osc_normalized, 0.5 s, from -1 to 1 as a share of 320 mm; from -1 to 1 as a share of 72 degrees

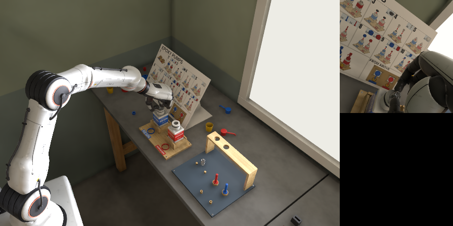R 693 331 963, 7 2 -100, 100 -4 7, 5, tips 25 47 154, 26 82 156, 9 64 89, -14 61 79, -31 60 72. Base. Camera 241 -658 1942, 33 65 -68, 89 -46 -1

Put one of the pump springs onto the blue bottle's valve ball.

[0.000, 0.000, 0.000, 0.000, 0.000, 0.000, 0.90, -0.003, -0.022, 0.006, -0.003, 0.020, 0.007, 0.000, 0.000, 0.000, 0.000, 0.000, 0.000, 0.000, 0.000, 0.000, 0.000, 0.000, 0.000]
